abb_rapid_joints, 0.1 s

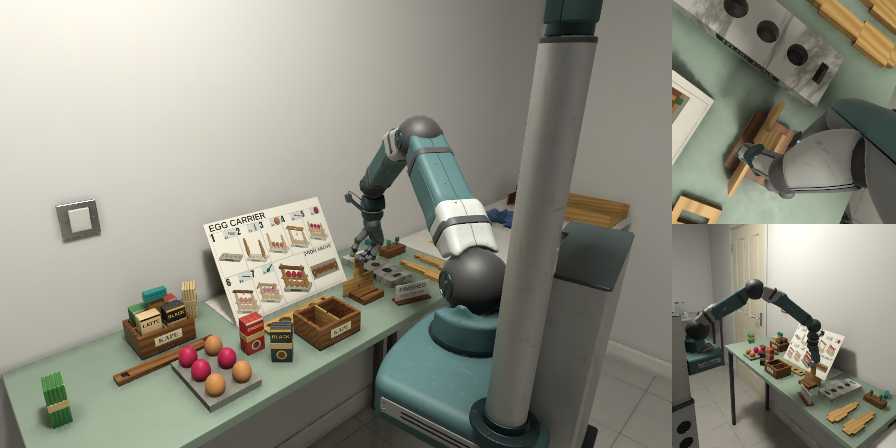R joints 40 48 78 54 72, 537 -348 128, 22 56 -80, -29 -74 -60, 0, tips 53 47 117, 20 41 118, 5 43 114. Torso joints 721. Base. Camera -169 686 692, 57 -75 -34, -79 -61 0
MoveAbsJ [39.7,48.2,78.2,53.6,71.8], vmax, fine, tool0;
g_MoveTo 0.0;
Set_thumb [52.8,47.2,116.7];
Set_index [19.8,41.0,117.6];
Set_middle [5.1,43.0,114.3];
Set_torso [721.5];
Set_base [0.0,0.0,0.0];

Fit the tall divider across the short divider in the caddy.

MoveAbsJ [40.2,47.2,81.2,51.5,71.3], vmax, fine, tool0;
Set_index [19.8,40.9,117.6];
Set_middle [5.1,42.9,114.1];
